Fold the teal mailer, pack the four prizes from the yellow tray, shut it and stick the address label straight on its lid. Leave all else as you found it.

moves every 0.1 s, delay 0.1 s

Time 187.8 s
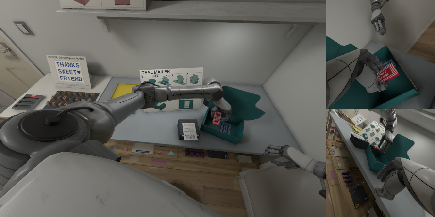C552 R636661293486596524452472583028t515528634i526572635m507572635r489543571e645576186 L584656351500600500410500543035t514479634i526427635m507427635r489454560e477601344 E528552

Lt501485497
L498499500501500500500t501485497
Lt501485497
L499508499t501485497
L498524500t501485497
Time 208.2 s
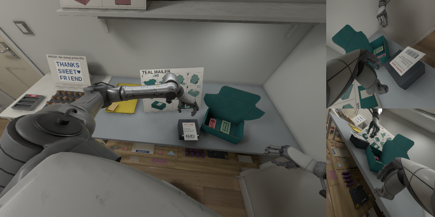C552 R637660293486596524452472583028t515528634i526572635m507572635r489543571e646577186 L530650358501600500402501517060t512488634i526411635m507411636r489457571e418599343 E528552

L446502509499502500500
L446502509499502500500
L446501509500502500500
L447501509500502500500
L447501508499502501500
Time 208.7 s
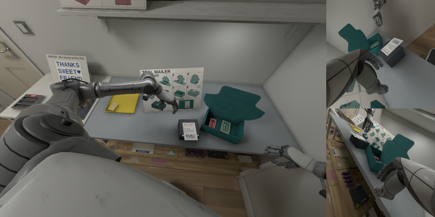C552 R637660293486596524452472583028t515528634i526572635m507572635r489543571e646577186 L502651363502600500402502521060t512488634i526411635m507411636r489457571e396587335 E528552

L447501509499502501500
L447502509500502500500
L448502509500502500500
L447501509499502501500
L448501509499503501500
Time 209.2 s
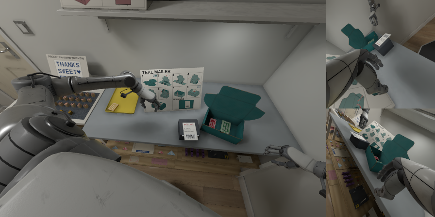C552 R637660293486596524452472583028t515528634i526572635m507572635r489543571e646577186 L477652368502600500403502524060t512488634i526411635m507411636r489457571e384577329 E528552

L448501509500503501500
L447501509500503501500
L448501509e490487491
L448502510499502500500e493487494
L449503511499503501500e496493496
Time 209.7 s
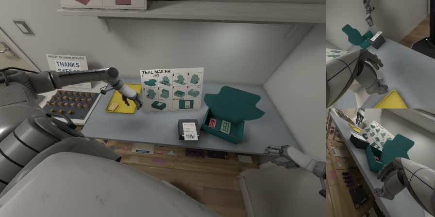C552 R637660294486596524452472583028t515528634i526572635m507572635r489543571e647577187 L449653373502600500404502529060t512488634i526411635m507411636r489457571e375568322 E528552

L449504513500503501500
L452506517500504501500
L454509521500504501500
L457512523500504501500
L459515523500504501500
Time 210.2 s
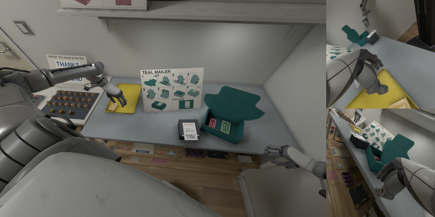C552 R637661294486596524452472583028t515528634i526572635m507572635r489543571e647577187 L423656382503600499406503535060t512487634i526411635m507411636r489457571e375569321 E528552

L468523518500503501500
L479529512500502502500
L490521506
hold
hold
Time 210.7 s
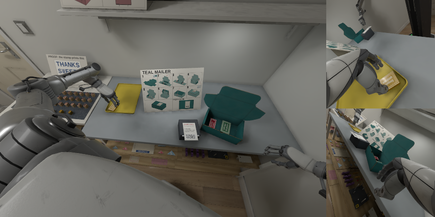C552 R637660293486596524452472583028t515528634i526572635m507572635r489543571e647577186 L408667390503600499408503539060t512487634i526411635m507411636r489457571e384581326 E528552

hold
hold
hold
L501500499
L502500499
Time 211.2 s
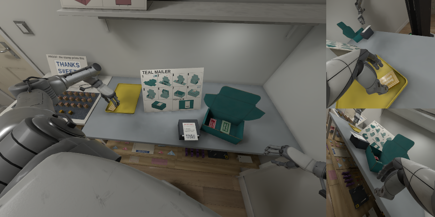C552 R637661293486596524452472583028t515528634i526572635m507572635r489543571e647577186 L408667391501600499408502539060t512487634i526411635m507411636r489457571e384581326 E528552

hold
hold
hold
L499507499500499500500
L499515498500497499500
L500517498
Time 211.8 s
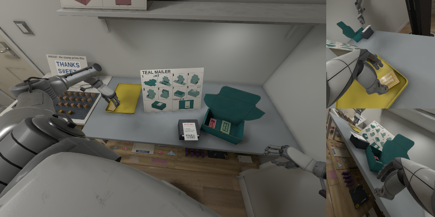C552 R637661294486596524452472583028t515528634i526572635m507572635r489543571e647577187 L408669391501600499408502539060t512487634i526411635m507411636r489457571e384582327 E528552

L500514499
L504508498e505503504
L507501496
L508498495
L507499495
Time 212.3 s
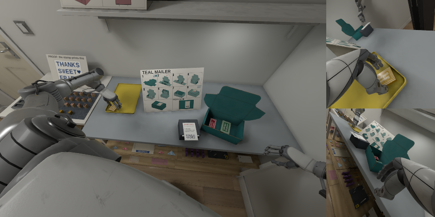C552 R637660293486596524452472583028t515528634i526572635m507572635r489543571e647577186 L410675390502600499407502537060t512487634i526411635m507411636r489457571e385585327 E528552

L502499498
L496500501
L496504501
L498507500
L500505499
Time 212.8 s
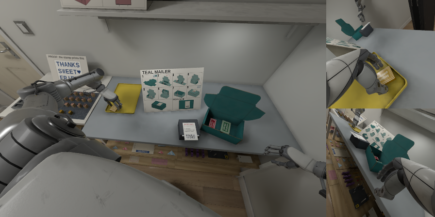C552 R637660293486596524452472583028t515528634i526572635m507572635r489543571e647577186 L410676390502600499407503537060t512487634i526411635m507411636r489457571e386586327 E528552

hold
hold
L500501499500500500500t500499500i500502500m500502500
Lt501496500i500505500m500506500
hold
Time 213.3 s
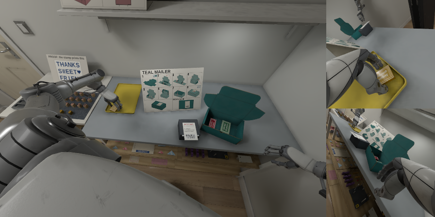C552 R637660294486596524452472583028t515528634i526572635m507572635r489543571e647577187 L410677390501600499407502537060t512487634i526412635m507411636r489457571e386587327 E528552

Lt501495500i500505500m500506500
Li500505500m500506500
Li500505500m500506500
Lt501495500i500505500m500506500
Lt501495500i500505500m500506500
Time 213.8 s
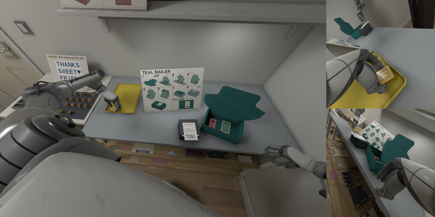C552 R637660294486596524452472583028t515528634i526572635m507572635r489543571e647577187 L410677390501600499407501537049t513486634i526420635m507421636r489457571e386586327 E528552

Lt501494500i500505500m500503500
Lt500499500i500505500m500501499
Lt501493499i499502499m499504498
Lt501487499i499504499m499506498r500500497
Lt501482498i499506499m499508498
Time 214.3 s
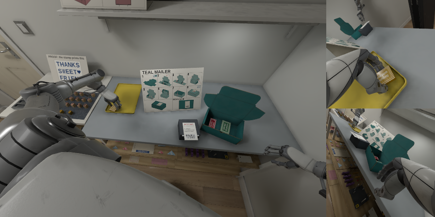C552 R637660294486596524452472583028t515528634i526572635m507572635r489543571e647577187 L410677390501600499407501537045t513485634i526424635m507424635r489457571e386587327 E528552

Lt501483498i499506499m500507498r500500497
Lt501482498i499507499m500508498r500500497
Lt501482498r500500497
Lt501482498r500500497
L500499498t501482497r500499497
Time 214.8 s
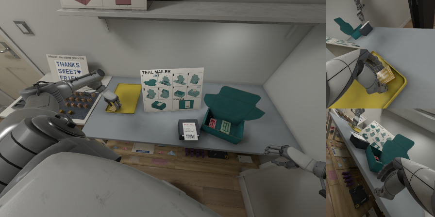C552 R637660294486596524452472583028t515528634i526572635m507572635r489543571e647577187 L410677390501600499407501537043t513484634i525425636m507425635r489457565e386586327 E528552

L500488498t501482497r500499497
L501477498t501483497r500499497
L503470496t501483498i499508498
L507470493t500483498r500499498
L518472486t500483498
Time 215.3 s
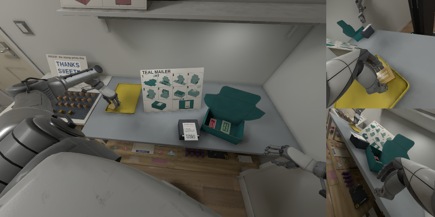C552 R637660293486596524452472583028t515528634i526572635m507572635r489543571e647577186 L411668389501600499407501537043t513484634i525425636m507425636r489455562e382581325 E528552

L528475478500499499500t500483497r500498499e483475489
L535478474t500483497e485474490
L540481474499499499500t500483497
L546485478499498499500t500483497
L549490484t500483497
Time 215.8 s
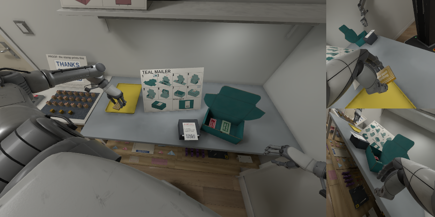C552 R637660294486596524452472583028t515528634i526572635m507572635r489543571e647577187 L431655377501600499406501535043t513484634i525425636m507425636r489453560e374567320 E528552

L551494487500499499500t500483497
L553496489500498499500t500483498
L553496490t500483498e512511512
L553496489500499499500t500483498e514511514
L553496489500498499500t499483497
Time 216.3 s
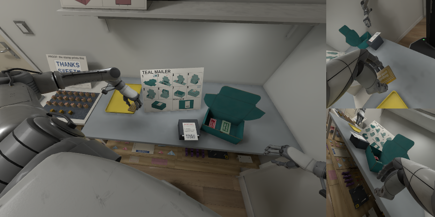C552 R637660294486596524452472583028t515528634i526572635m507572635r489543571e647577187 L456654372501600499406502533043t513484634i525425636m507425636r489453560e377570324 E528552

L553496490t499483497
L553496490501498499500t499483497
L552496490t499483498
L552496489500498499500t499483498
L552497489500498499500t499483498
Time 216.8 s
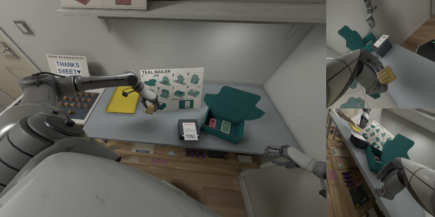C552 R637660293486596524452472583028t515528634i526572635m507572635r489543571e646576186 L487652366502600499404502529043t513484634i525425636m507425636r489453560e390582333 E528552

L552497490501498499500t499483497
L552496490501497500500t499483497
L552497490501496500500t499483497
L552497490501496500500t499483497
L552497490500496500500t499483498
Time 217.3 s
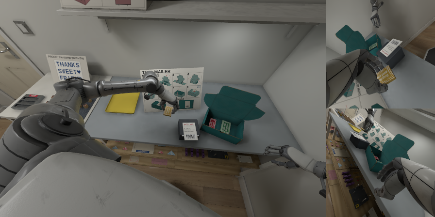C552 R637660293486596524452472583028t515528634i526572635m507572635r489543571e646576186 L513651362501600499403501524043t513484634i525425636m507425636r489453560e405591340 E528552

L552497490500496500500t498483498
L552497490501497500500t498483498
L552497491501498499500t498483497
L552498491501500499500t498483497
L551499493501503500500t498483497i500507498
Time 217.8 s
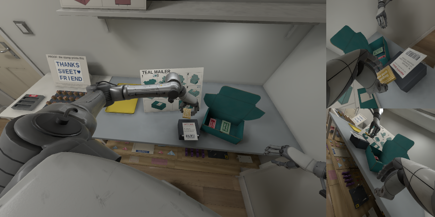C552 R637660293486596524452472583028t515528634i526572635m507572635r489543571e646576186 L541650357501600499402501519043t513484634i525425636m507425636r489453560e428600345 E528552

L551501494501507500500t498483497
L552502495501511499500t498483497
L551503495500512499500t498483498
L550504495500512499500t498483498
L548509494501510499500t498483498
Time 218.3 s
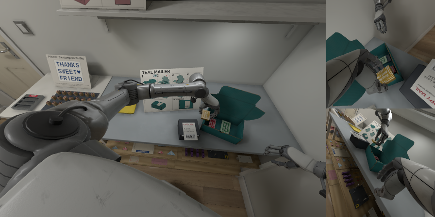C552 R637660293486596524452472583028t515528634i526572635m507572635r489543571e646576186 L572651353500600499407500537043t513484634i526425635m507425636r489453560e464600348 E528552

L543513493501507499500t498483498
L526510494t498483498
Lt498483498
Lt498483497
Lt498483497
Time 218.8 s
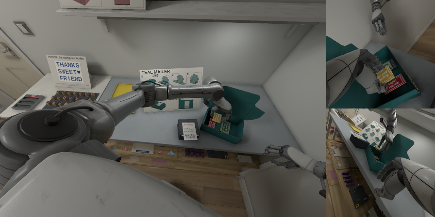C552 R636660293486596524452472583028t515528634i526572635m507572635r489543571e646576186 L584655351500600500410500543043t513484634i526425635m507425636r489453560e477599345 E528552

Lt498483497
Lt498483498
Lt498483498
L498499500t497483498
Lt497483497
